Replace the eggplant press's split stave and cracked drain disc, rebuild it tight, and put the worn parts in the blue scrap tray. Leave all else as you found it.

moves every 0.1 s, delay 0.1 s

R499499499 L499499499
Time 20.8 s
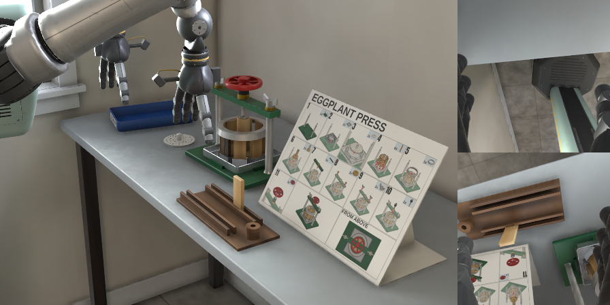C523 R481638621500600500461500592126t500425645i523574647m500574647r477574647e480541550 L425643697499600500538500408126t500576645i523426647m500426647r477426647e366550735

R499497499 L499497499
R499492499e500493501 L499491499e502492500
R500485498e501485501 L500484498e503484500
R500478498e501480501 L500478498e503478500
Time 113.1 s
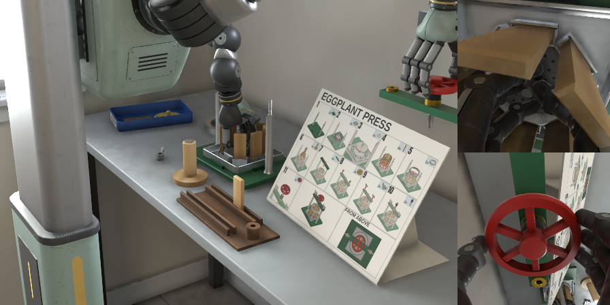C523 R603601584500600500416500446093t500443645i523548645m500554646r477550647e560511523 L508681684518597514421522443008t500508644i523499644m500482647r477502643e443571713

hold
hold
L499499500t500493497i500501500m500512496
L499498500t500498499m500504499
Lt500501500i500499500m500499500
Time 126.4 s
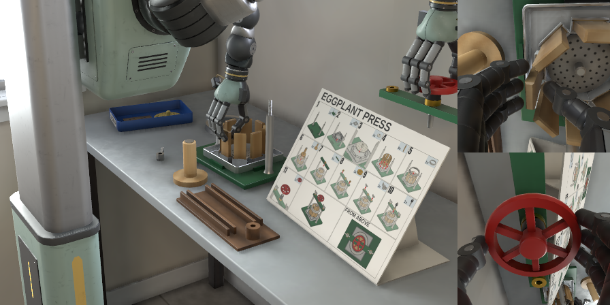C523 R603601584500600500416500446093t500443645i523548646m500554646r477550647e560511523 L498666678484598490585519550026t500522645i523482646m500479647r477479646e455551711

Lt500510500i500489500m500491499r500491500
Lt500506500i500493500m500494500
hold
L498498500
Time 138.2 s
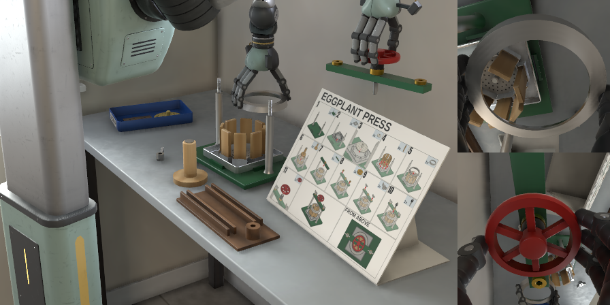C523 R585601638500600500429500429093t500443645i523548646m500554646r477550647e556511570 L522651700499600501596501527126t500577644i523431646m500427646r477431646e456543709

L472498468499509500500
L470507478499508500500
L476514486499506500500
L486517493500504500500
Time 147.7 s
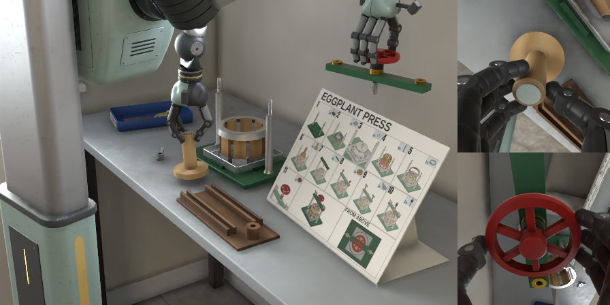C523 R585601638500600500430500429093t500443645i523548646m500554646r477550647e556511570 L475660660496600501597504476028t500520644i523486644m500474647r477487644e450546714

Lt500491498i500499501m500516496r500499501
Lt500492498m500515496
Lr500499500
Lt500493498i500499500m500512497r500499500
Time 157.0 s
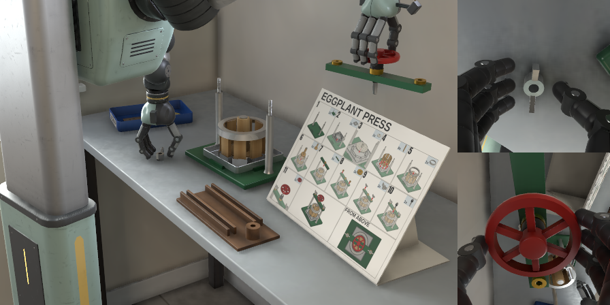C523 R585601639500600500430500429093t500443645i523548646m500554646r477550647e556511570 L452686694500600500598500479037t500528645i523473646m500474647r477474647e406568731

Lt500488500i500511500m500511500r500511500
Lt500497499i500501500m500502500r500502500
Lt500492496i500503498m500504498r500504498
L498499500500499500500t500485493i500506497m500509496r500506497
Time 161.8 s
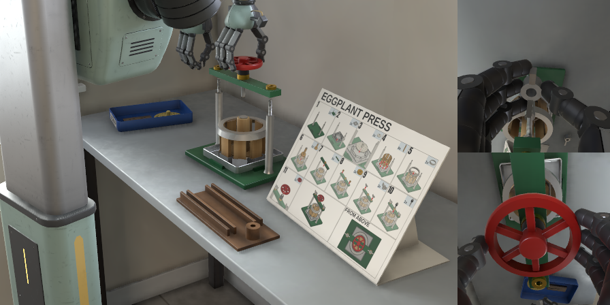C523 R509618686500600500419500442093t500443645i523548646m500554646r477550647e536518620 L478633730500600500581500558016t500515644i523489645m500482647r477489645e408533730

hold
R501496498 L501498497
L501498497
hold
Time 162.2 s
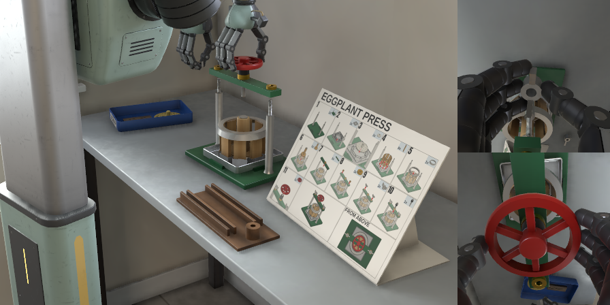C523 R509618686500600500419500441093t500443645i523548646m500554646r477550647e536518620 L478633730500600500581500558016t500515644i523489645m500482647r477489645e409533730

hold
R500497499
R500499499501500500500
R500501499
R500500499501500500500
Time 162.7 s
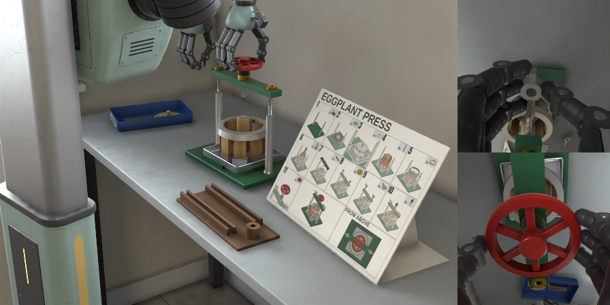C523 R509619686500600500419500441093t500443645i523548646m500554646r477550647e536519620 L478633730500600500581500558016t500515644i523489645m500482647r477489645e409533730

R500498499
hold
hold
hold
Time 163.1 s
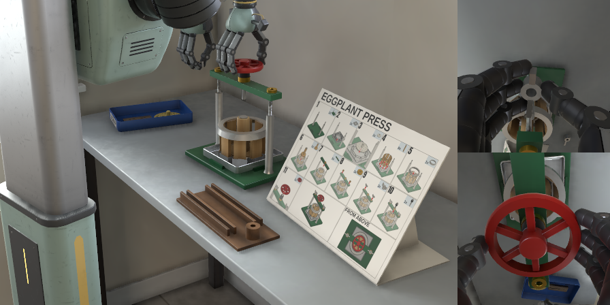C523 R509620686500600501419500441093t500443645i523548646m500554646r477550647e536520621 L478633730500600500581500558016t500515644i523489645m500482647r477489645e409533730

Lt500484493i500507497m500517493
hold
hold
R499496498
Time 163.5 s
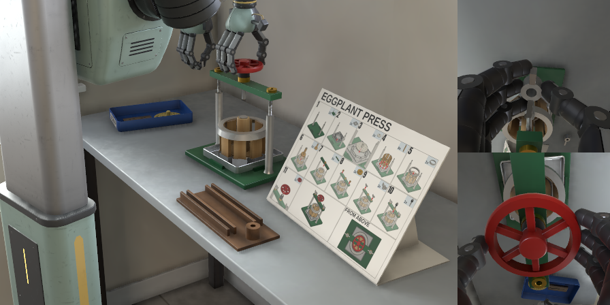C523 R509620686500600501419500441093t500443645i523548646m500554646r477550647e536520621 L478633730500600500581500558016t500515644i523489645m500482647r477489645e409533730

R499498498
R499500498
R500501498
R500501498
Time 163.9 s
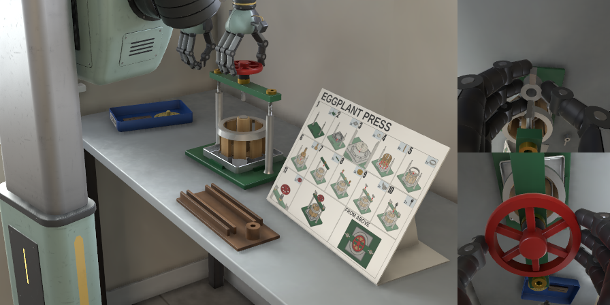C523 R509622686500600501419500441093t500443645i523548646m500554646r477550647e536521621 L478633730500600500581500558016t500515644i523489645m500482647r477489645e409533730

R500500498
hold
hold
hold
R499498498
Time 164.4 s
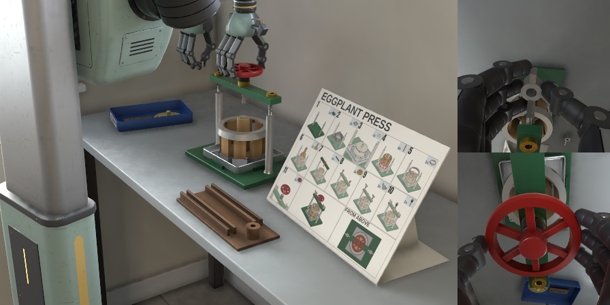C523 R509623686500600501419500442093t500443645i523548646m500554646r477550647e536521621 L478633730500600500581500558016t500515644i523489645m500482647r477489645e409533730

R499502499
R499505498
R500505498
R500505498
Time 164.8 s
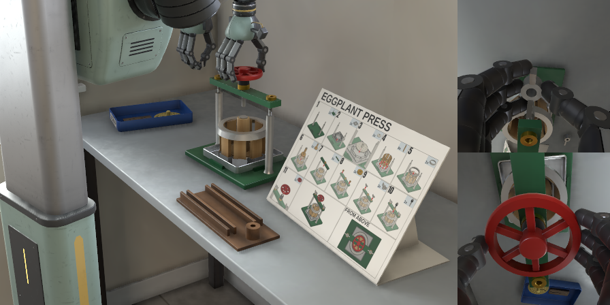C523 R509627686500600501419500442093t500443645i523548646m500554646r477550647e537524622 L478633730500600500581500558016t500515644i523489645m500482647r477489645e409533730

R500504498
R500503498
R500503498
R500504498 Lt500485494r500508496
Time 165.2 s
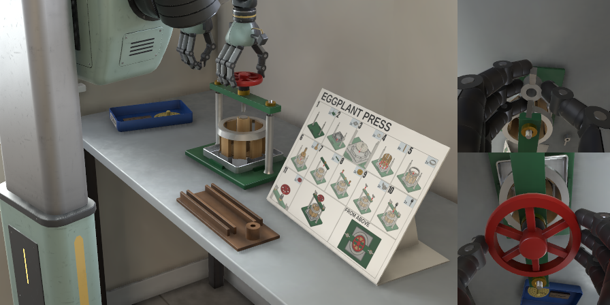C523 R509630686500600501419500442093t500443645i523548646m500554646r477550647e537526623 L478633730500600500581500558016t500515644i523489645m500482647r477489645e409533730

R500504498
R500501498
hold
hold
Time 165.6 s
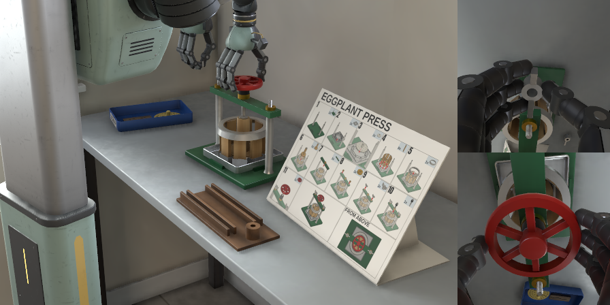C523 R509632686500600501419500442093t500443645i523548646m500554646r477550647e537527623 L478633729500600500581500558016t500516645i523490645m500483646r477489644e409533730

R500502498t500520501i500490500m500489501r500491500
R500503498t500501500i500500501m500500501r500500501
Rt500499500i500501500m500501500r500501500e497501503
hold
Rt500499500i500501500m500501500r500501500
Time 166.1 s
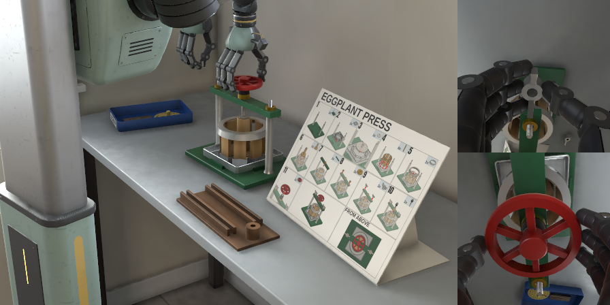C523 R509632686500600501419501442097t500441645i523551646m500557646r477552647e536527624 L478633729500600500581500558016t500516645i523490645m500483646r477490644e409533730

hold
Rt500496500i500504500m500504500r500504500
Rt500494500i500510500m500507500r500508500
Rt500493500i500512500m500509500r500510500
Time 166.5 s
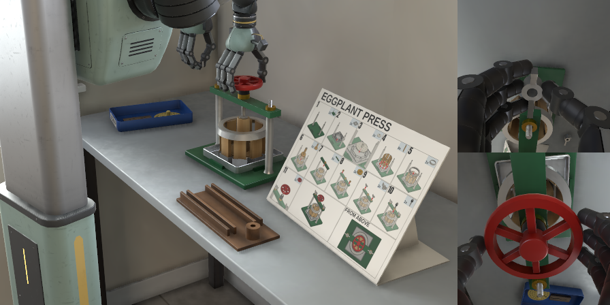C523 R509633686500600501419500441102t500439645i523553646m500559646r477555647e537527624 L478633730500600500581500558016t500516645i523490645m500483646r477490644e409533730

Rt500496500i500508500m500505500r500507500
Rt500499500m500501500
Rm500498500
R500497498m500497500
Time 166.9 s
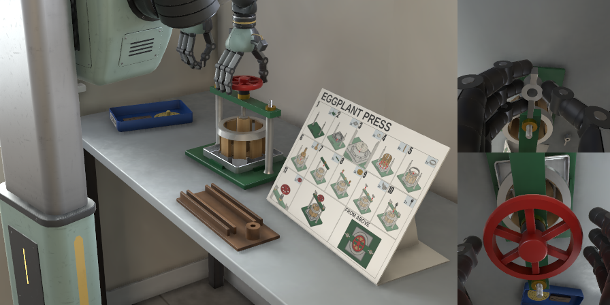C523 R509633686500600501419500441112t500435645i523563646m500565646r477563647e537527624 L478633729500600500581500558016t500516645i523490645m500483646r477490644e409533730

R500491498
R500484498t500504500i500497500m500497500r500498499
R500478498t500508500i500493500m500495500r500495499
R505475494500501500500t500510500i500490500m500492500r500492500
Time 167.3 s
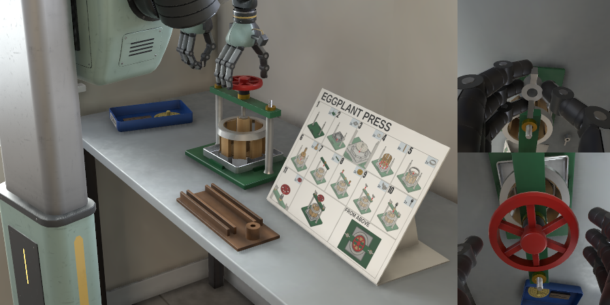C523 R509628686500600501419501442107t500437645i523561646m500562646r477561647e537525623 L478633730500600500581500558016t500516645i523490645m500483646r477490644e409533730

R517479485500502500500t500510500i500489500m500490500r500491500
R529486477500503500500i500489500m500489500r500489500
R539496471500504500500t500506500i500489500m500489500r500489500e522495471
R546504469500504500500t500506500i500489500m500488500r500489500e522499470
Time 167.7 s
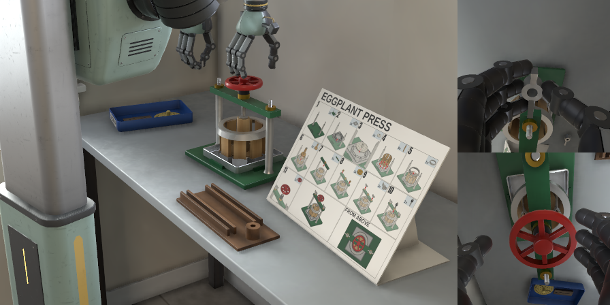C523 R521621678500600501416501445084t500447645i523547646m500548646r477548646e544519611 L478633729500600500581500558016t500516645i523490645m500483646r477490644e409533730

R549507474500504500500t500507500i500489500m500488500r500489500
R551507482499505500500t500508500i500488500m500488500r500488500
R554508492499506500500t500509500i500488500m500489500r500488500
R553510502500505500500t500509500i500495500m500494500r500490500
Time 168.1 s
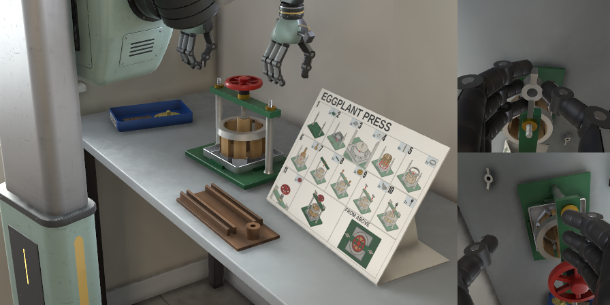C523 R540624670500600501413500450065t500454645i523535646m500536646r477536646e550521602 L478633729500600500581500558016t500516645i523490645m500483646r477490644e409533730

R547513508500505500500t500509500i500495500m500495500r500495500
R539520509500505499500t500510500m500496500r500497500
R531532509500505499500t500505500i500499500m500499500r500499500
R524543507500505499500t500510498i500494499m500494499r500493499e500539518
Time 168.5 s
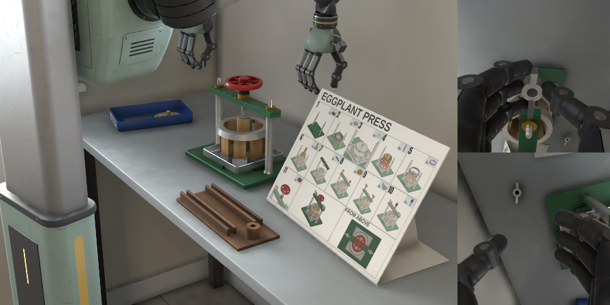C523 R560632674500600500410500457048t500464645i523529647m500530646r477529647e552527604 L478633729500600500581500558016t500516645i523490645m500483646r477490644e409533730

R517550504500505499500t500502500i500499500m500498500r500499500
R511554502501505499500t500504500
R507556501501504499500t500506499i500498500m500498500r500498500e497547513
R504554501501504500500t500500501i500501500m500501500r500501500
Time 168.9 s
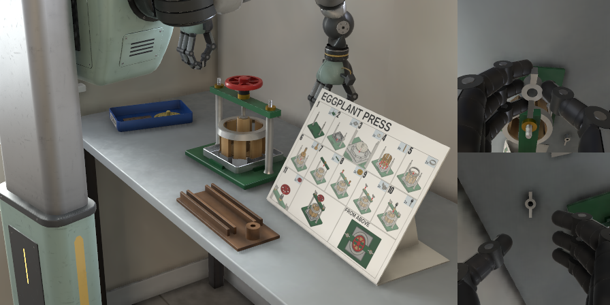C523 R567654676500600500407500464041t500469645i523527646m500527646r477527646e552543610 L478633729500600500581500558016t500516645i523490645m500483646r477490644e409533730

R502550500500504500500t500501500
R500541500500503499500
R499528499 Lr500506498
R499515498
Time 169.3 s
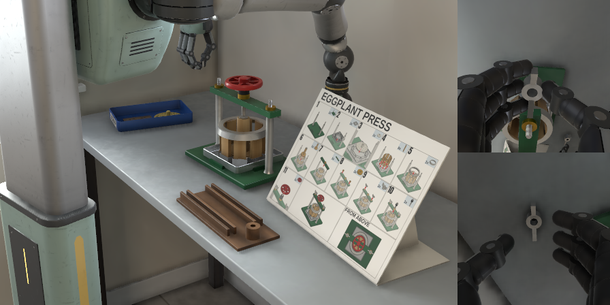C523 R568675677500600499405499469040t500470645i523528646m500528646r477528646e548561615 L478633729500600500581500558016t500516645i523490645m500483646r477490644e409533730

R500506498
R500500499
hold
hold
hold
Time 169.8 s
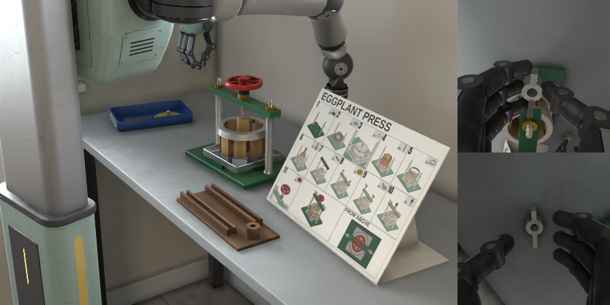C523 R568678677500600500405500469040t500470645i523528646m500528646r477528646e547564616 L478633729500600500581500558016t500516645i523490644m500483646r477489645e409533730

hold
R499499499
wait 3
R499507498500502500500
R498516498500503500500e492521504
R498518498500503500500
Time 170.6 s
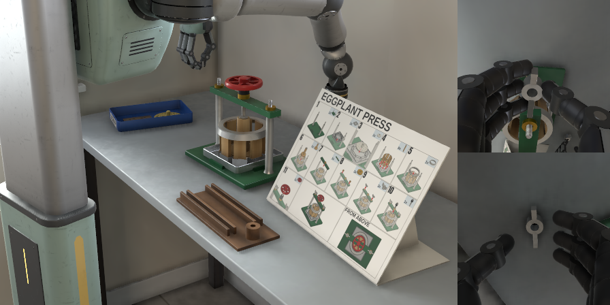C523 R568680677500600500405500470040t500470645i523528646m500528646r477528646e546568617 L478633729500600500581500558016t500516645i523490644m500483646r477489645e409533730

R500515498t500501500i500499500m500499500r500499500
R500510498t500504500i500495500m500496500r500495500
R499507498t500508500i500492500m500492500r500492500
R500503499t500510500i500490500m500490500r500490500
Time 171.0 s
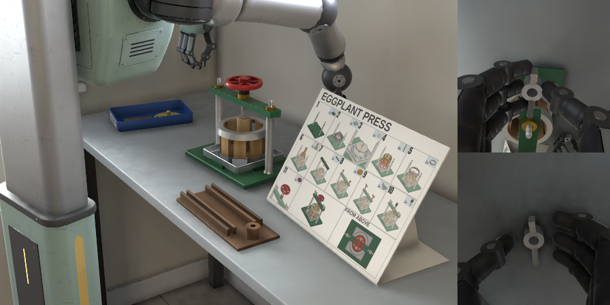C523 R568686677500600499404500472038t500471645i523526646m500527646r477526646e544572618 L478633729500600500581500558016t500516645i523490644m500483646r477489645e409533730

Rt500511500i500489500m500489500r500489500
Rt500503500i500499500m500499500r500499500
Rt500505498i500498499m500498499r500498499
Rt500511495i500496498m500494498r500496498
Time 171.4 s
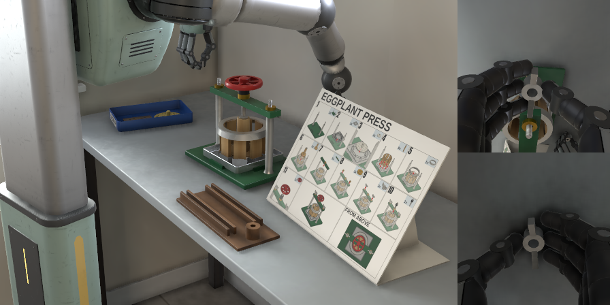C523 R568687677500600500404500472020t500480645i523517646m500519647r477517646e543573618 L478633729500600500581500558016t500516645i523490644m500483646r477489645e409533730

Rt500518492i500491497m500490497r500491497
Ri500492497m500489496r500492497
Rt500515494i500493498m500485495r500493498
Ri500493498m500484495r500493498
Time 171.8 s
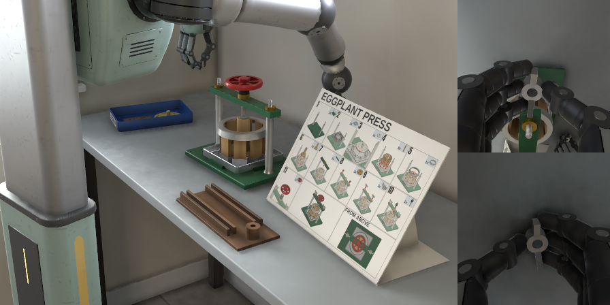C523 R568687677500600500404500472016t500485642i523512645m500519647r477513645e543573618 L478633729500600500581500558016t500516645i523490644m500483646r477489645e409533730

hold
R499498498 Lr500507497
R499494498
R499490498
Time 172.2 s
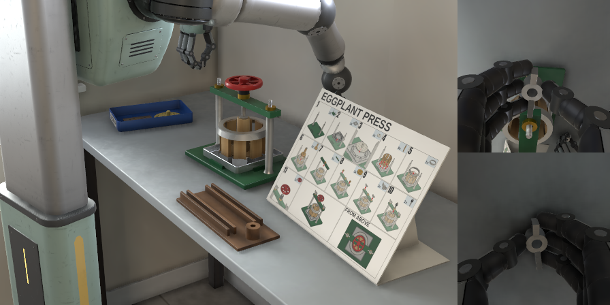C523 R568687677500600499404500472016t500485643i523512645m500519647r477512645e544572618 L478633729500600500581500558016t500516645i523490644m500483646r477489645e409533730

R499486498
R499484498
R499488498
hold
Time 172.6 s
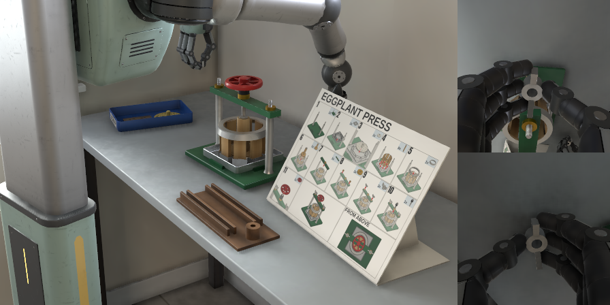C523 R568681677500600500404500472016t500485643i523511645m500519647r477512645e546568616 L478633729500600500581500558016t500516645i523490644m500483646r477489645e409533730

hold
hold
R499486499500494500500 L503496491500511500500
R497470499501486500500 L506494484500523500500
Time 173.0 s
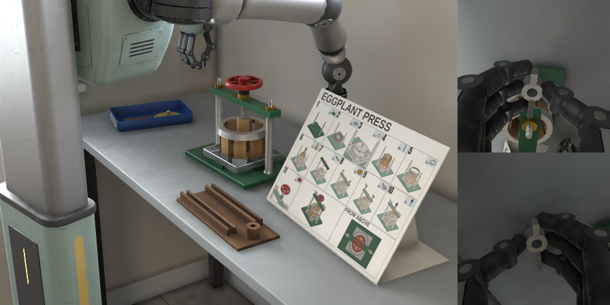C523 R568681677500600500404500472016t500485643i523511645m500519647r477512645e546568616 L478633729500600500581500558016t500516645i523490644m500483646r477489645e409533730

R493456499501478500500 L508493481500529500500
R488450499500472501500 L507493482500530500500
R481450502499468501500 L506493483500531500500
R474455504499466500500 L505494485501530500500e512490495
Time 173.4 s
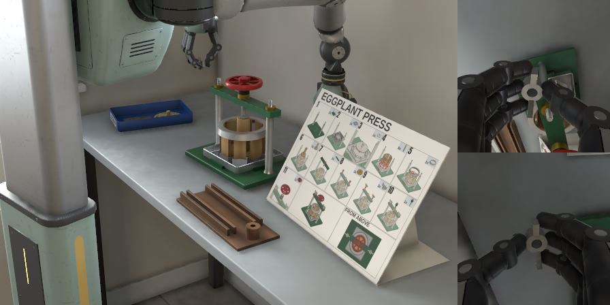C523 R565664677500600501417500445016t500485643i523511645m500519647r477512645e551554613 L481630723500600500597500523016t500516645i523490644m500483646r477489645e412531729

R468461506500466500500 L505495486500530500500
R465466506500466500500 L506494485500531500500
R464470502499466500500t500514495m500484494 L506494485500530500500
R463470498499466501500e490470504 L506494485500530500500
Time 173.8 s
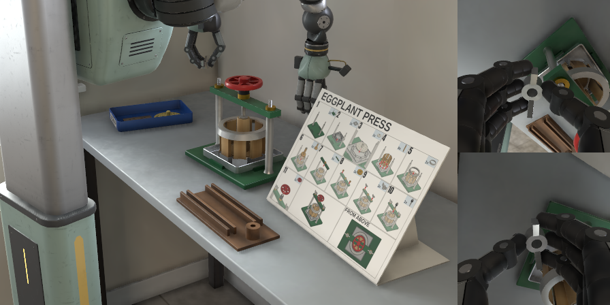C523 R550646680500600500461500408016t500485643i523511645m500519647r477512645e549536613 L484628716500600500596500471016t500516645i523490644m500483646r477489645e417526726

R464470492500467501500 L506494484500530500500
R465469486500466500500t500516494i500493498m500484494r500493498 L506494483500530499500
R467468478500466500500 L507493482500529499500
R469469472500467501500 L507493482500526500500
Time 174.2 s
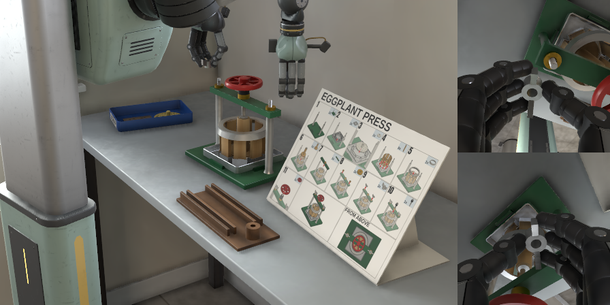C523 R535633676501600500512500401016t500484644i523511645m500518647r477511645e547522609 L487626709501600500573499432016t500516645i523490644m500483646r477489645e421523724

R471472468500470501500 L504495488500516500500e511493493
R474478468499474501500
R480490476499481500500 L500499499
R487502485499488500500
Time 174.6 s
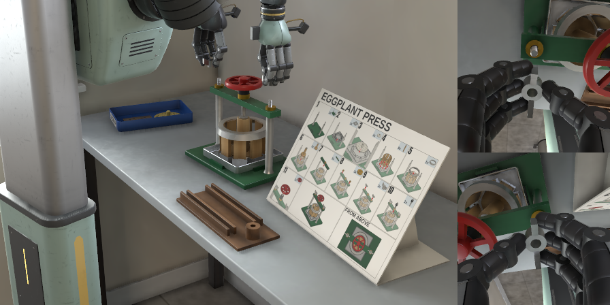C523 R523622663500600500552500415016t500484644i523511645m500518647r477511645e547512601 L489624705500600500559499419016t500516645i523490644m500483646r477489645e422521723

R494506493500494501500
R498502497
hold
hold
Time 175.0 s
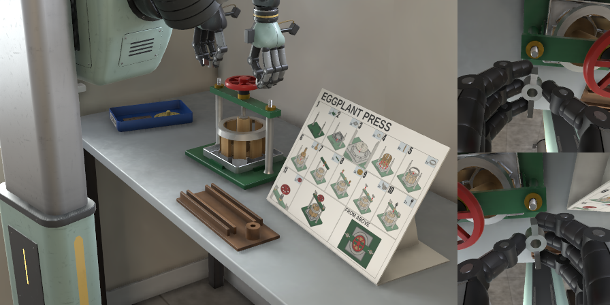C523 R521624661500600500559500419016t500484644i523511645m500518647r477511645e548513601 L489625706501600499559499419016t500516645i523490644m500483646r477489645e423521723

hold
hold
hold
L499499500
